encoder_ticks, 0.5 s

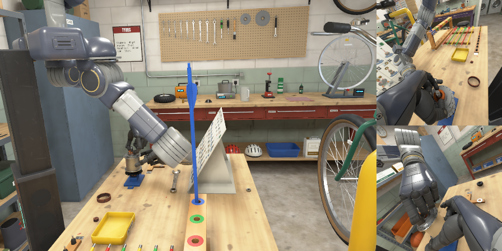R joints 59 49 -118 78 136 -65 -36, 273 -28 962, -80 52 -29, 54 84 0, 68, tips 15 -11 124, 15 102 125, 6 44 74, -10 40 66, -21 40 59. L joints 35 73 -113 109 97 -44 -16, 251 -15 994, -37 1 -93, -4 100 2, 14, tips 18 -26 107, 17 -66 108, 7 -45 63, -10 -43 56, -22 -42 51. Torso joints 712. Base. Camera -221 -1005 1393, 60 76 -26, 78 -63 -3
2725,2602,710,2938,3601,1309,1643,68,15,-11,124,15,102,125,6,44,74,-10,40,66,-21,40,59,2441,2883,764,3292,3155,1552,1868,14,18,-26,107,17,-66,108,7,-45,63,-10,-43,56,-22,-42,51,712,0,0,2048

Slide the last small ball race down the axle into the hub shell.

2725,2602,710,2938,3601,1309,1643,68,15,-10,124,15,104,124,6,44,74,-10,40,66,-22,40,58,2442,2880,760,3290,3152,1554,1865,0,17,-29,105,18,-62,106,7,-45,63,-10,-43,56,-21,-41,52,712,0,0,2048
